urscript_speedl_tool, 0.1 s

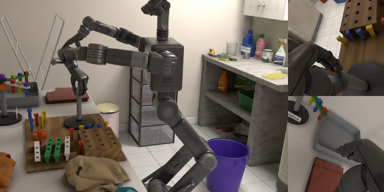R -422 416 2067, 0 100 0, -99 0 -12, 96, tips 15 -12 123, 21 106 124, 4 106 125, -13 107 122, -28 104 102. L -329 551 1732, 2 100 0, -80 1 60, 15, tips 23 -33 124, 24 -64 125, 6 -62 125, -10 -43 55, -22 -42 51. Base. Camera 1542, 1 30 95, 100 -4 0

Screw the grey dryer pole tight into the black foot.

speedl(in_tool([0.000, 0.000, 0.000, 0.00, 0.00, 0.00]), a=5) # right
rq_move(0) # right
set_thumb([0.000, 0.000, 0.000]) # right
set_index([0.000, 0.000, 0.000]) # right
set_middle([0.000, 0.000, 0.000]) # right
set_ring([0.000, 0.000, 0.000]) # right
set_little([0.000, 0.000, 0.000]) # right
speedl(in_tool([0.000, 0.000, 0.000, 0.00, 0.00, 0.00]), a=5) # left
rq_move(253) # left
set_thumb([0.046, 0.170, 0.085]) # left
set_index([0.019, -0.100, 0.040]) # left
set_middle([0.000, -0.081, 0.045]) # left
set_ring([0.000, 0.000, 0.000]) # left
set_little([0.000, 0.000, 0.000]) # left
set_base([0.000, 0.000, 0.00])
